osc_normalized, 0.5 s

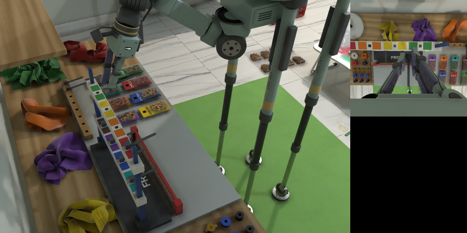R 734 190 1125, 36 1 -93, 3 -100 0, 13. Base. Camera 915 1002 1742, -31 -67 -68, -91 42 0

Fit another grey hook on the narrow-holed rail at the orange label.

[0.134, 0.662, 0.011, 0.001, 0.045, -0.005, 1.00, 0.000, 0.000, 0.000]
